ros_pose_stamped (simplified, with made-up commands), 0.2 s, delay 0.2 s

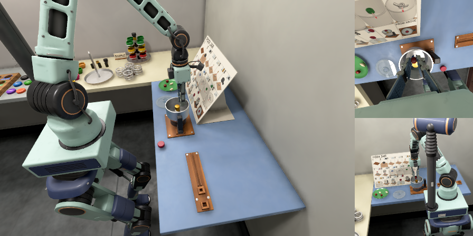R 400 197 943, 0 0 -100, 9 -100 0, 19. Base. Camera 320 -415 1435, 6 71 -70, 99 -14 -5
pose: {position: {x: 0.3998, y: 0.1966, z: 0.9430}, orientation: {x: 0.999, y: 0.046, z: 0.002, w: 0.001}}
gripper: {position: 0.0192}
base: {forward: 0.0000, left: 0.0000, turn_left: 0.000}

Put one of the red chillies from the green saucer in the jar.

pose: {position: {x: 0.4002, y: 0.1967, z: 0.8951}, orientation: {x: 0.999, y: 0.047, z: 0.003, w: 0.001}}
gripper: {position: 0.0185}
base: {forward: -0.0001, left: 0.0000, turn_left: 0.000}
